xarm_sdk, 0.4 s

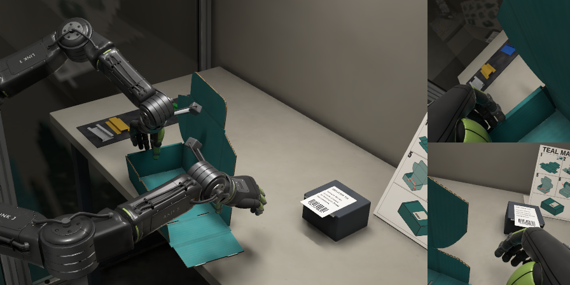R 646 -135 115, -4 47 -88, 97 23 8, 58, tips 15 10 125, 21 83 125, 4 83 125, -13 84 122, -27 85 109. L 495 171 93, -2 10 -99, 14 -98 -10, 31, tips 15 -24 125, 21 -69 125, 4 -69 125, -12 -71 122, -28 -72 110. Base. Camera 374 -1272 960, 17 85 -50, 98 -19 1
right.set_servo_cartesian([645.7, -134.9, 114.9, 175.0, -27.8, 105.6])
right.set_gripper_position(510)
right.move_thumb(14.8, 10.3, 124.6)
right.move_index(21.0, 82.7, 125.5)
right.move_middle(4.4, 83.1, 125.2)
right.move_ring(-12.7, 83.7, 121.9)
right.move_little(-27.4, 85.2, 108.8)
left.set_servo_cartesian([494.6, 171.3, 93.3, -174.0, 0.0, 8.1])
left.set_gripper_position(270)
left.move_thumb(15.2, -23.5, 124.5)
left.move_index(21.1, -68.9, 124.7)
left.move_middle(3.7, -69.2, 124.6)
left.move_ring(-12.3, -70.9, 121.5)
left.move_little(-27.8, -72.1, 109.5)
base.move(0.0, 0.0, 0.0)

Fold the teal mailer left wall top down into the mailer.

right.set_servo_cartesian([647.7, -134.3, 113.7, 175.1, -27.8, 105.6])
right.set_gripper_position(511)
right.move_thumb(14.8, 10.3, 124.7)
right.move_index(21.0, 82.9, 125.5)
right.move_middle(4.4, 83.2, 125.2)
right.move_ring(-12.6, 83.9, 121.9)
right.move_little(-27.4, 84.7, 108.9)
left.set_servo_cartesian([496.1, 168.2, 105.8, -174.9, 0.7, 7.9])
left.set_gripper_position(330)
left.move_thumb(15.2, -21.5, 124.5)
left.move_index(21.1, -73.8, 125.7)
left.move_middle(4.7, -74.2, 125.7)
left.move_ring(-12.3, -72.9, 121.5)
left.move_little(-27.8, -74.1, 109.5)
